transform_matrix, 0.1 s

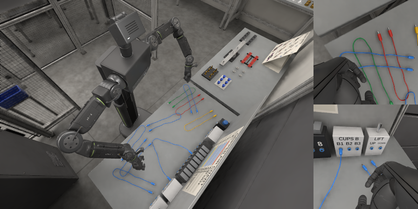R 382 -409 154, 15 44 -88, 62 -74 -27, 9, tips 14 24 91, 14 55 92, 5 36 62, -8 34 56, -18 33 50. L 369 344 136, 10 -93 -36, -29 -37 88, 10, tips 15 -23 90, 14 -56 92, 5 -37 62, -8 -34 55, -18 -33 50. Base. Camera 483 -466 1160, -21 42 -89, 88 48 2
right matrix: 0.771 0.617 0.154 0.382 0.504 -0.741 0.444 -0.409 0.388 -0.265 -0.883 0.154; gripper: 0.009; thumb: 0.014 0.024 0.091; index: 0.014 0.055 0.092; middle: 0.005 0.036 0.062; ring: -0.008 0.034 0.056; little: -0.018 0.033 0.050
left matrix: 0.952 -0.291 0.099 0.369 -0.017 -0.373 -0.928 0.344 0.307 0.881 -0.360 0.136; gripper: 0.010; thumb: 0.015 -0.023 0.090; index: 0.014 -0.056 0.092; middle: 0.005 -0.037 0.062; ring: -0.008 -0.034 0.055; little: -0.018 -0.033 0.050
base: 0.000 0.000 0.000

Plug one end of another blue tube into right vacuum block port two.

right matrix: 0.830 0.500 0.248 0.417 0.407 -0.846 0.344 -0.462 0.382 -0.185 -0.906 0.137; thumb: 0.014 0.024 0.090; ring: -0.008 0.034 0.055
left matrix: 0.952 -0.291 0.099 0.369 -0.018 -0.374 -0.927 0.343 0.307 0.881 -0.361 0.136; gripper: 0.011; index: 0.014 -0.055 0.091
